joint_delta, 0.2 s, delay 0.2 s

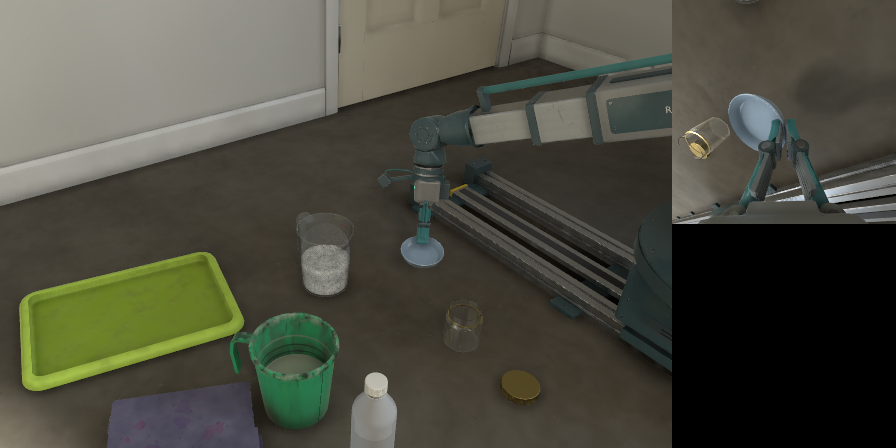R joints 25 68 88 100 15 -75 -31, 591 -188 94, -1 28 -96, 3 -96 -28, 4. Torso joints 71. Base. Camera 618 929 869, 12 -82 -56, -99 -15 1

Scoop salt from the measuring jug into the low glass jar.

R416596489489339486634496 B500500500
